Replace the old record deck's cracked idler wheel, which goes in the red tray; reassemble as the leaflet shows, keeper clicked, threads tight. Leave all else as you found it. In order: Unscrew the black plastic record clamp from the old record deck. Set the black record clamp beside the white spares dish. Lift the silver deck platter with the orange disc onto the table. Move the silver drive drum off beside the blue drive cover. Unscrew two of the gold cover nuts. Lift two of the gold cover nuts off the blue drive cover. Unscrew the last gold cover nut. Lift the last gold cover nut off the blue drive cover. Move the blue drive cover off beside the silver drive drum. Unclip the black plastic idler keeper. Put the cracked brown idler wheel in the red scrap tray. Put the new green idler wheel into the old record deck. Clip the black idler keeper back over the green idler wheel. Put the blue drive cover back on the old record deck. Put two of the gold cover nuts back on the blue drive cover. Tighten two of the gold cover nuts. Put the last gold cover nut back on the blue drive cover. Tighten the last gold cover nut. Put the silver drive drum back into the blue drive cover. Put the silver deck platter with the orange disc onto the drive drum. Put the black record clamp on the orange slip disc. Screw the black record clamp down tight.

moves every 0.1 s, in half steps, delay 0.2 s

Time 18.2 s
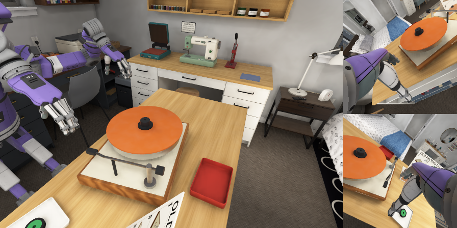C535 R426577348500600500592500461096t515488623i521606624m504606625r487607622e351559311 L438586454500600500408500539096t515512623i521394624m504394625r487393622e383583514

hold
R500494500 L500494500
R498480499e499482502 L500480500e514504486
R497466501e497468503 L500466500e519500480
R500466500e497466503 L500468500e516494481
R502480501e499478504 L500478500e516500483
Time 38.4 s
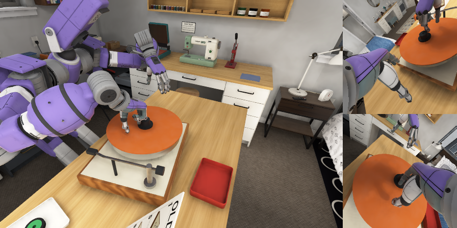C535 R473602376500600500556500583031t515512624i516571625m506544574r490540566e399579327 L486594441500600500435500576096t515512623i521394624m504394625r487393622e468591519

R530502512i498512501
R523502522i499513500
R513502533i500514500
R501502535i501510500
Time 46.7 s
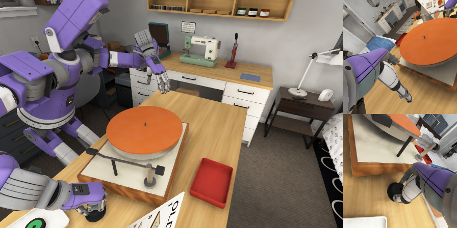C535 R450636318500600500586500551018t515523624i515568625m507545563r490543556e361578323 L486594441500600500435500576096t515512623i521394624m504394625r487393622e468591519

Rt500502500i500498500
Rt500499500i500501500
Rt500499500i500501500
Rt500498500i500502500
Rt500498500i500502500
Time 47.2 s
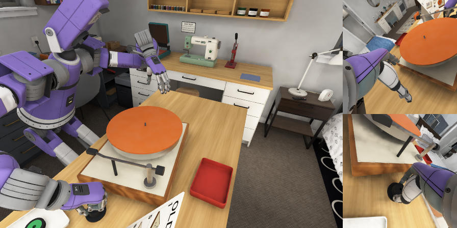C535 R450636318500600500586500551021t515521625i515570626m507545563r490543556e361578323 L486594441500600500435500576096t515512623i521394624m504394625r487393622e468591519

Rt500494500i500507500m500499503r500499502
Rt500492500i500510500m500499507r500499505
Rm500498507r500499505
Rm500500506r500499505
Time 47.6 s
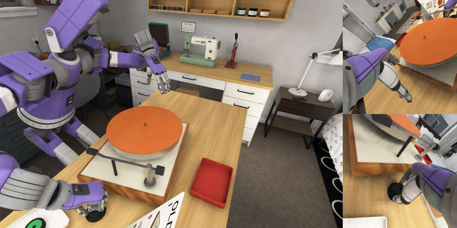C535 R450636318500600500586500551027t515517625i515575626m507544565r490543557e361578323 L486594441500600500435500576096t515512623i521394624m504394625r487393622e468591519

Rm500500505r500499505
Rr500499504
Rr500499503
hold
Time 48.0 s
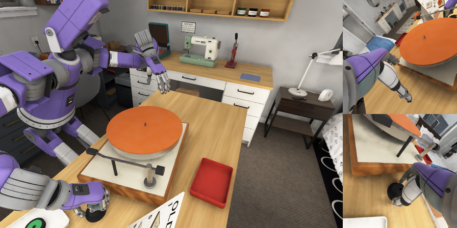C535 R450636318500600500586500551035t515512624i515581626m507544573r490541564e361578323 L486594441500600500435500576096t515512623i521394624m504394625r487393622e468591519

R502498501
hold
R500498500
R500496500
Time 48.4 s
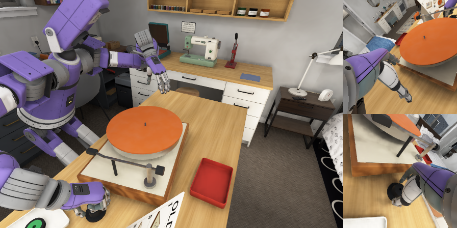C535 R450636318500600500586500551035t515512624i515581626m507544574r490540566e361579323 L486594441500600500435500576096t515512623i521394624m504394625r487393622e468591519

R500488500
R500466500
R500442500
R500420500
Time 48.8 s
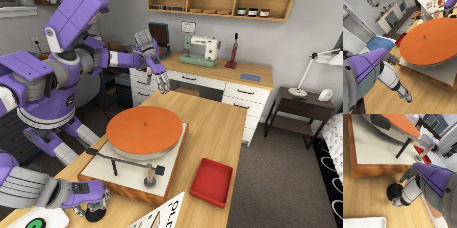C535 R450632318500600500586500551035t515512624i515581626m507544574r490540566e360578323 L486594441500600500435500576096t515512623i521394624m504394625r487393622e468591519

R500408500
R500402500
R500404500
R500402500
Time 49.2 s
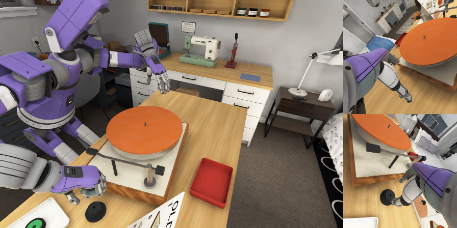C535 R450614318500600499586500551035t515512624i515581626m507544574r490540566e361576323 L486594441500600500435500576096t515512623i521394624m504394625r487393622e468591519

R500408500e525488497 Le500500500
R500428500
R500448500
R500474500
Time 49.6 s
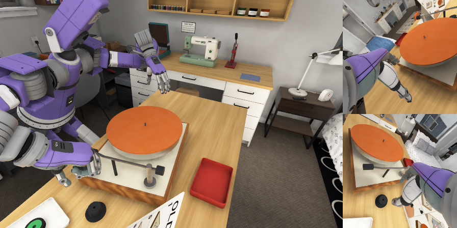C535 R450595318500600499586500551035t515512624i515581626m507544574r490540566e366574322 L486594441500600500435500576096t515512623i521394624m504394625r487393622e468591519

hold
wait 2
Rt500499500i501503500m500500502
Rt500493501i502510501m499502516r500498508
Rt500484500i504518500m498518538r499505532
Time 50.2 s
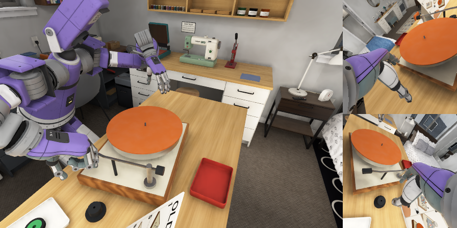C535 R450591318500600500586500551035t515512624i515581626m507544574r490540566e367574322 L486594441500600500435500576096t515512623i521394624m504394625r487393622e468591519

Rt501479499i505517499m498549546r497536553
Rt501483498i504514498m499557532r498565544
Rm500539511r499559521
Rt500497499m500520501r500533501
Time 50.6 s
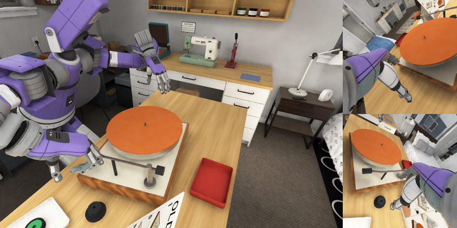C535 R450591318500600500586500551079t515493624i519600625m504575621r488558613e367574322 L486594441500600500435500576096t515512623i521394624m504394625r487393622e468591519

Rr500511498
R499500502500502500500t500501500i501499500m500499500r500501499 Lt500499500i500501500m500501500r500501500
R504500506504512501500t500506501i500494501m500490499r500493500 L501496498499496502500t500494501i500506501m500507500r500507500
R509500515507528503500t500511501i500489501m500489500r500488500 L501492496499492502500t500489501i500511501m500512500r500512500
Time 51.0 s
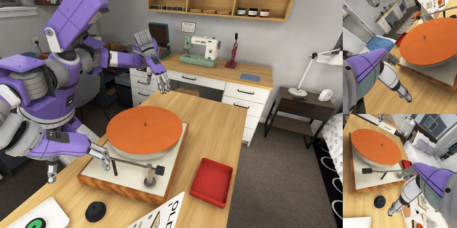C535 R450591318500600500586500551096t515488623i521605624m504605626r488606622e367574322 L486594441500600500435500576096t515512623i521394624m504394625r487393622e468591519

R515500521511544504500t500508501i500487501m500495500r500488500 L504494491498480506500t500490501i500513501m500512500r500512500e506486491
R517502528512554507500t500506500i500495500m500495500r500495500 L505500487496466509500i500505500m500505500r500505500e507474494
R518502529514558508500t499506500i500496500m500496500r500497500 L507502483496456511500t500495500i500504500m500505500r500504500e508470490
R520502532515562506500t500511501i500497500 L508502480495450513500t500491501i500504500m500502500r500503500e509464489
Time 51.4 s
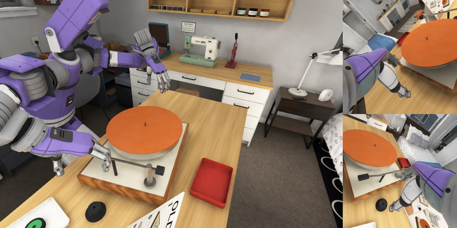C535 R452591322497600506596501529081t516498624i521592626m504595625r488593622e365574322 L487593440497600499427499568079t515501624i521408626m504406625r488406622e469588518

R520500532515562506500t500502500i500501500m500499500r500499500 L509502478493448512500t500499500i500500499m500501500r500501500e508458486
R518502531514560508500t500499500i501500500r500499500 L508502480493448512500t500493500i500503500m500502500r500501500e507454483
R520502532516560509500t500497500i500500499 L508502480495448513500t500502499i500499500m500501500e506450479
R520502532517562507500t500499500i500499500 L508504480495448513500e505450476
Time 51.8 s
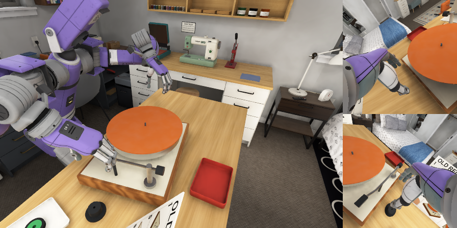C535 R456592329497598518599505485071t515505625i521591626m504591625r488592622e366574322 L488593435490599492408493538071t515496625i521410625m504408625r488408622e471579514

R518502531515562506500 L507504481493448512500e503454475
R515502532514562508500 L506502481493448512500e502454473
R518500531514560508500 L506502481493448512500e500448472
R518502531514560508500 L506502479495448513500
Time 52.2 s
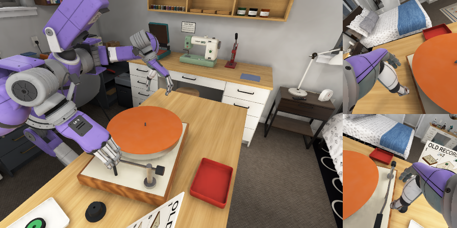C535 R460592336503596529581515444073t515503625i521591626m504591625r488591622e372574322 L490594430485597482401484500072t515497624i521410625m504410625r488409622e471569509

R518502531514560508500 L506504479494448515500
R517502533514560508500 L506504479494448515500e492446471
R516502535514562508500 L506504481493448512500e487426473
R516502535514562508500 L507498483493446512500e490450472
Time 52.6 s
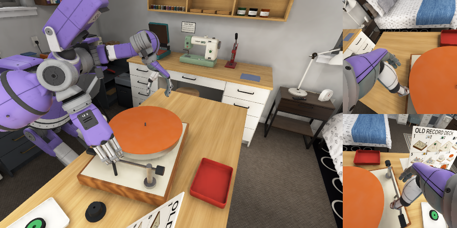C535 R464592343512593536548526416073t515503625i521591626m504591625r488591622e383573323 L491595425483594472411473464072t515497624i521410625m504410625r488409622e471561502

R517500533514560508500e552482515 L506502481495448513500e493470463
R519502533516560509500e543468515 L506504479495448513500e495482464
R517500533515558506500e539462516 L505502478495448513500e494482461
R514502529512554507500e534464516 L504504480495450513500e493482465
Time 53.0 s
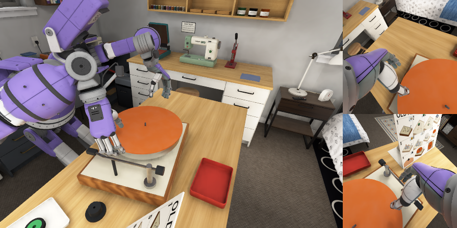C535 R468592351523590537505537407073t515503625i521591626m504591625r488591622e395569326 L492595421488592462434464434072t515497624i521410625m504410625r488409622e470552495

R509508521509538506500e523474512 L504502484494458510500e495486470
R506518511506522502500e509488506 L503502486494466509500e496490479
R502518505504510501500 L501500492498480506500e497494486
R499508502502504501500 L500500496499492502500e498496495
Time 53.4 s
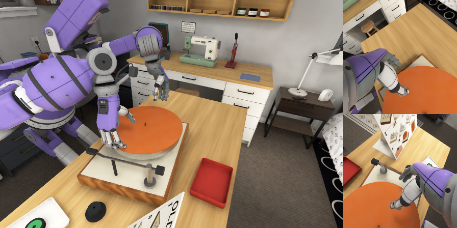C535 R471594356532588535473544414073t515503625i521591626m504591625r488591622e400564329 L494596417494589455464456418072t515497624i521410625m504410625r488409622e468549489

R500502500
hold
hold
R499508502 L500508500
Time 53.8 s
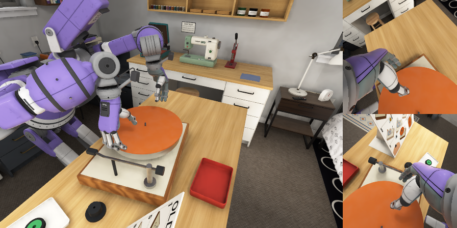C535 R471595356533588535470545416073t515503625i521591626m504591625r488591622e400564329 L494596416496589454470455416072t515497624i521410625m504410625r488409622e468549488

R500520504e494500498 L497520501
R500530504e491498496 L498530499
R500534504e493500497 L499534497
R501536503 L500534496
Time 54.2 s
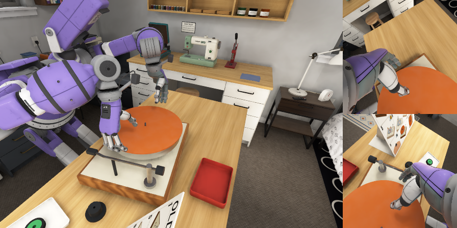C535 R471599357533588535471545416073t515503625i521591626m504591625r488591622e399564328 L493599416495589454470455416072t515497624i521410625m504410625r488409622e469550488

R501534503 L499536497
R502528505 L498528495
R503524508 L497524492
R503520510 L495522491
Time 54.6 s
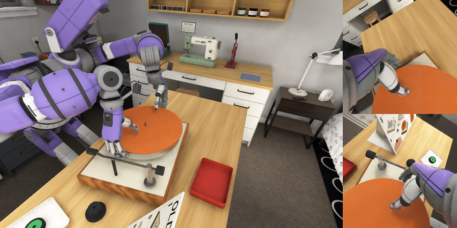C535 R471606358533588535470545416073t515503625i521591626m504591625r488591622e399566328 L493606415496589454470455416072t515497624i521410625m504410625r488409622e470554488

R503520508 L497518492
R504514506 L499512493
R502506505 L499506493
R503502510 L496502490
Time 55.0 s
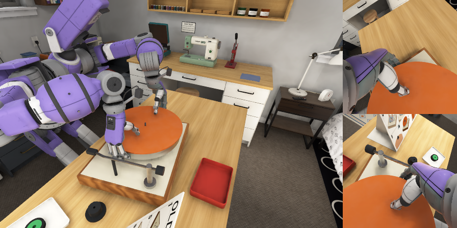C535 R472610360533588535470545416073t515503625i521591626m504591625r488591622e400568328 L492610413495589454470455416072t515497624i521410625m504410625r488409622e470556486

R505500515 L492500482
R508500518m500499500 L492500477
R508502523i500498500 L492500477
R507502520m499494501 L492502482i500504500m500505500
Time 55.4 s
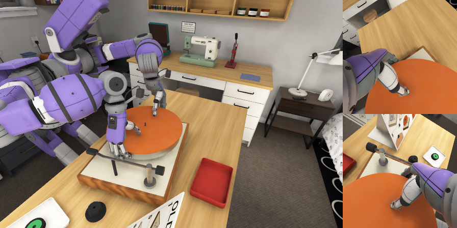C535 R473610362533588534470544415076t515503625i521594625m504595625r488594621e402567329 L492610411496589455470456416076t515497624i521406625m504405625r488406621e470556483

Ri499493501m499491501r500494501 Li500506501m500508501r500505501
Ri499491501m499489501r499492501 Li500508501m500510501r500507501
Ri499489501m500487501r500491501 Li500509501m500512500r500509501
Ri500488501m500486501r500490501 Li499511501m500513500r500510501
Ri500488501m500485500r500489501 Li499511501m500514500r500510501
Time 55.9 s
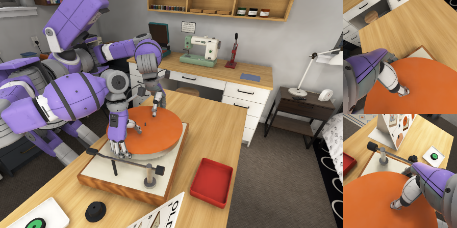C535 R473610362532589533470543415078t515503625i521596625m504597625r487596621e403567330 L491610410496590456470457415078t515497624i521405625m504403625r487404621e470556482

Ri500487501m500484500r500489501 Li499512501m500515500r500511501
R508502518i499487501m500483500r500489501 L492502484i499512501m499516500r500511500
R509502521i499486501m500483500r500488500 L491502479i499513501m499516500r500512500
R510502523i499485501m500482500 L490500477m500517500
R508500523m500481499r500487500 Li500514501m500518500r501513500
R508496523i499484501m500480499r501486500 L489496478i500515501m500519500
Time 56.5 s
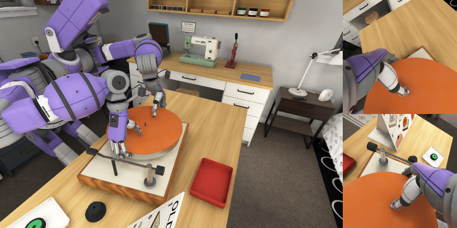C535 R473610362532589532469542415077t515503625i521595625m504596625r487595621e403567330 L492611410497590456470458415077t515497624i521406625m503404625r487406621e470556481

R508490523i499483501m500479499 L489490480i500516501m500520499r501514500
R508484523i499482501m500478499r501485500 L489484480i499517501m500521499r501515500
R508478523i499481501m500477499r501484500 L487478480m500523499r501516500
R508480523i500480500m500476498 L487480480i499518501m501524499
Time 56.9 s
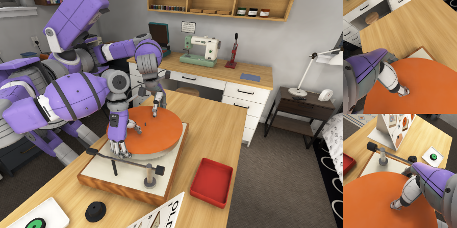C535 R473610362531589533469542415077t515503625i521595625m504596625r487595621e403567330 L492610410496590457470458415077t515497624i521406625m504404625r487405621e470556482

Ri500480500m500475498r501483500 Li499519500r501517500
Ri499479500m500474497r501483500 Lm500525498r501517500
Ri499479500m500474497r501483500 Li499520500m500526497r501518500
Ri499479500m500473497r501483500
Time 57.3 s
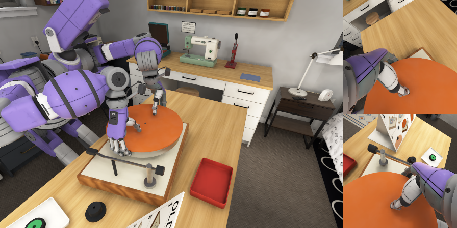C535 R473608362531589533469542415076t515503625i521593625m504595625r487593621e403566330 L492608410497590457470458415076t515497624i521407625m504405626r487406621e469555482

R510480523i499478500m500473496r501482500 L487480478i499520500m500527496r501518500e494486487
R508460523m500473496 L487460478i499520500
R507440525m500473496e509468510 L487442478i499520500m500527496r501518499
R508432527m501473496r501483499e509452515 L486434477i499520500m501527496
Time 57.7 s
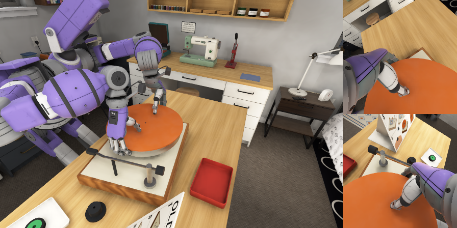C535 R473605361532589532469542415074t515503625i521591625m504593625r487591622e403565330 L492605411497590457469458415074t515497624i521408625m504407625r487408622e469552482

R513434533i500479499m501473495e510448517 L487434484
R515440543506496496500e517450522 L490440494m500528495r501518499
R525456562e530460527 L497458514493498501500
R532476580506494496500m500473495e545472533 L502478533i499520499m500528495e494478541
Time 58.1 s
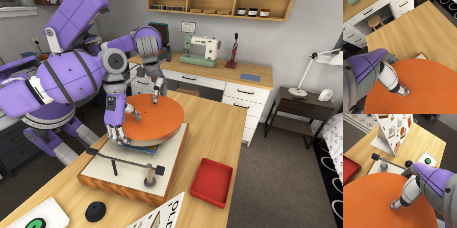C535 R473592363531589532469542414073t515503625i521590625m504592625r487590622e404555333 L493592413497590457469458414074t515497624i521409625m504407625r487409621e467547483

R537490595r501485499e555480540 L508492549492496503500e495480556
R539492602506494496500i499480499e559484546 L512492556490496503500e499490562
R539494606509492495500e558482549 L511494558490496503500r502516499
R542494610509492495500m500473495e556470559 L512494561493496501500
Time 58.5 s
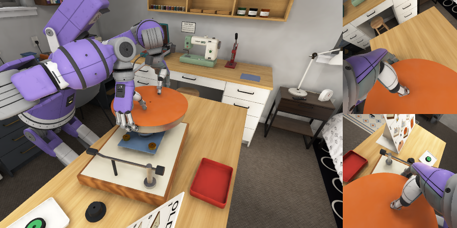C535 R479590376530590533472541413072t515503625i521590625m504591625r487590621e413551340 L497590427498590457472458414072t515497624i521411625m504409625r487410621e466544495

R541494607508494497500e552466564 L513494559493496501500r502515500
R538492608506494496500r501486500 L513494559493496501500i498518499
R538492608506494496500 L513494559493496501500
R538494608509492495500r501487500 L515494558493496501500i498517499m500527494r501514499
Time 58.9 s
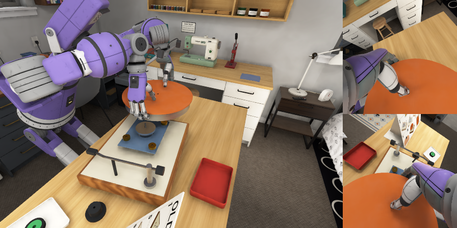C535 R486590394529590534475541412072t515503625i521590625m504591625r487590621e424546351 L502590445500590456475458413072t515497624i521411625m504409625r488410622e465545511

R538494610509492495500i499481500 L515494560493496501500
R538494610508494497500 L515494560493496501500i499517500e484508550
R538494610508494497500 L515494558493496501500i499516500m501526495r501513500e482504545
R537494612508492497500i499482500r502488499 L517494559493496501500r501512500
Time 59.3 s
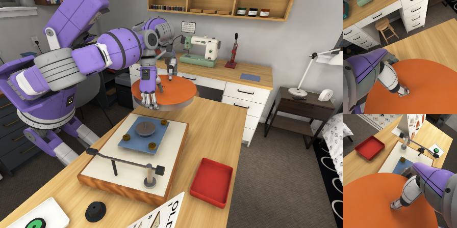C535 R494590411528590535479541411072t515503625i521590626m504591625r487590622e433545365 L507590463501590456479458412071t515497624i521411625m504410625r488411622e462548524

R535494611i499482499 L517494559494496500500i499516500
R535494611509494495500m501473495e529498594 L517494559494496500500i499516500
R534494613510492496500r501488500e524500596 L517494559494496500500r501512500
R532494612510492497500 L518492557494496500500i499515500r501511500
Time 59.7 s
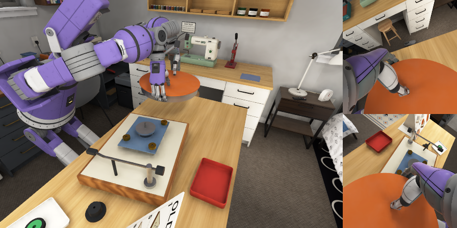C535 R501590428526590536482541411072t515503625i521589626m504591625r488590621e440545382 L512590480503590456482457411072t515497624i521411626m504410625r488411622e457551534

R531500610508494497500r501489500 L518498552494496500500m500526495
R528506602508494497500 L514506545
R518524583i498483500 L509522525494498500500r501511499
R511548563r500489500 L504542506e495514513
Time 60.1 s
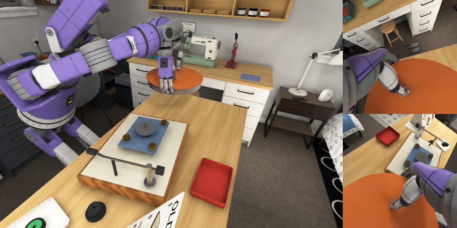C535 R508591444525589537485541410072t515503625i521589626m505591625r488590621e444548401 L517591497504590456485457411072t515497624i521410626m504409625r488410622e454554541

R504564545508496497500 L499560487r501510499
R499570534 L497566475i498515499
R497574529i499483499r501490500 L496572473
R497574529e514554497 L496572473
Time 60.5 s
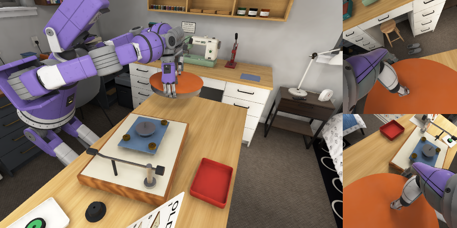C535 R510604449525589537486541410072t515503625i521590626m504591625r487590622e446555404 L518604502505590457486458410072t515497624i521410626m504409625r488410621e452559544

R496572531i499484499 L494570472r501509500
R496572531m500473496 L494568472i499515500
R497568529e507552505 L494564472
R497560529r500491500e507552509 L496556473
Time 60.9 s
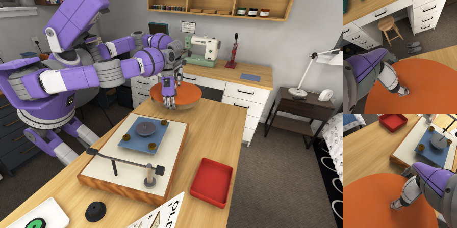C535 R510620449525589537487541410072t515503625i521590625m504591625r488590622e448565402 L518621502505590457486458410072t515497624i521410625m504409625r488410621e453565546

R496540531 L496538473r501509501
Ri499485500m500473495
Rr501491500 Lr501508500
Li499514500
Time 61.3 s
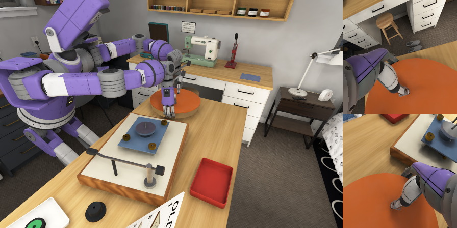C535 R510630449525589537486541410072t515503625i521589625m504591625r487590622e449572401 L518630502505590457486458410072t515497624i521410625m504409625r488410622e453569546

L497492471
Ri499486500
R497494529t500499500i499487500m501474495r501493500 Lm500527495
R497498529t500493500i499494502m500480498r501500501 L497496471t500506500i499508502m500522497r500502501
R497506529t500491500i499497502m500483499r502502501 L497502471t500509501i499503503m500517499r500498501
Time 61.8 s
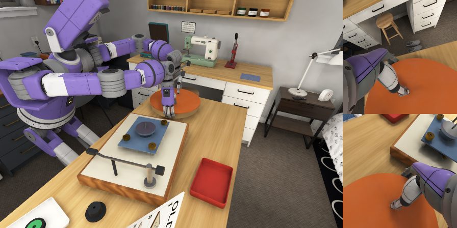C535 R510630449525589537486541410072t515503625i521590625m504591625r487590622e449572401 L518630502505590457486458410072t515497624i521410625m504409625r488410622e453569546

R498510527i499498502m500483499r502503501e502522512 L496508473i499502503m501516499r501496501
R499510523i500495502m501482499r501502501e502524512 L496508477t500503500i499504502m501517499r501497501
R498506516i500494502r501502500 L498508484i499506501r501497500
R496506509i500493502m500482499r500501500 L500506494i499508501m500517499r500497500
